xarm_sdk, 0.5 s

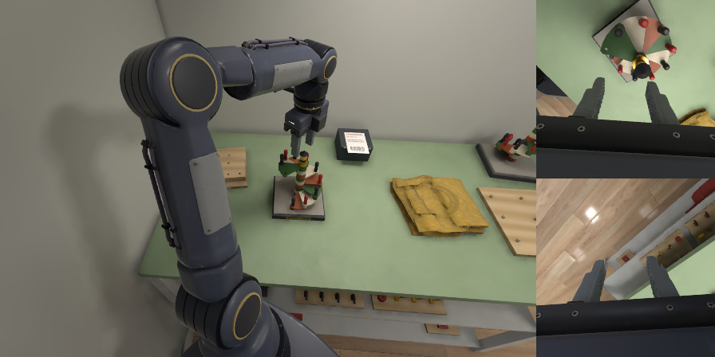R 406 -321 240, 0 0 -100, -6 100 0, 50. L 453 350 267, 0 0 -100, 100 4 0, 50. Base. Head 45 49. Camera 28 55 729, 46 46 -76, 70 -71 0
right.set_servo_cartesian([406.0, -320.8, 240.3, 179.9, -0.2, -176.6])
right.set_gripper_position(386)
left.set_servo_cartesian([453.1, 350.2, 266.7, -179.8, -0.1, 92.3])
left.set_gripper_position(386)
base.move(0.0, 0.0, 0.0)
head.move(44.8, 49.2)

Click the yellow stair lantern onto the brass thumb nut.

right.set_servo_cartesian([405.6, -320.9, 240.3, 179.8, -0.2, -176.6])
left.set_servo_cartesian([370.8, 319.1, 279.5, -180.2, -0.2, 121.4])
base.move(0.0, -0.1, 0.0)
